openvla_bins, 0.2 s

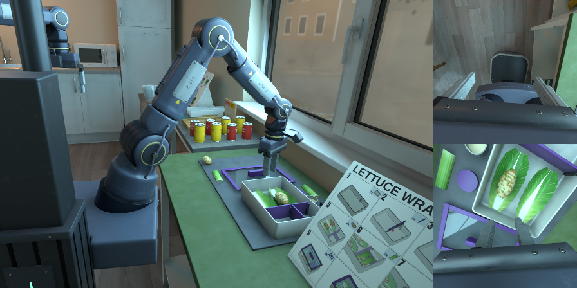R 188 91 978, -5 93 36, -66 24 -71, 38. L -527 -190 962, -5 94 35, 98 -2 19, 110. Base. Camera 530, 5 -93 -35

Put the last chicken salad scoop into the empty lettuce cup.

107 118 151 131 69 105 113 128 128 128 128 128 128 255 128 128 128
